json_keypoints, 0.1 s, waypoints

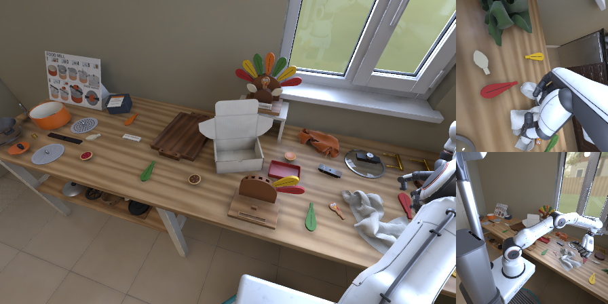R 601 -341 916, 12 46 -88, -83 -44 -35, 30, tips 23 31 157, 23 102 158, 9 62 105, -14 57 94, -30 55 85. Base. Camera 19 177 1600, 66 19 -72, 28 -96 0
{"arm": {"points": [585.9, -396.3, 1021.0, 621.2, -329.6, 924.4, 579.9, -351.8, 906.9], "thumb": [23.1, 30.7, 156.7], "index": [22.8, 102.3, 158.0], "middle": [9.0, 61.6, 105.1], "ring": [-13.8, 56.7, 93.9], "little": [-30.0, 55.4, 84.6]}, "base": [0.0, 0.0, 0.000]}

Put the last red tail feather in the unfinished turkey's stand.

{"arm": {"points": [599.2, -399.1, 1018.5, 622.0, -335.0, 916.5, 584.4, -364.1, 902.0], "index": [22.6, 102.4, 158.1], "middle": [9.0, 61.5, 104.9], "ring": [-13.8, 56.1, 92.5], "little": [-29.7, 55.4, 84.3]}, "base": [0.5, -0.8, 0.000]}
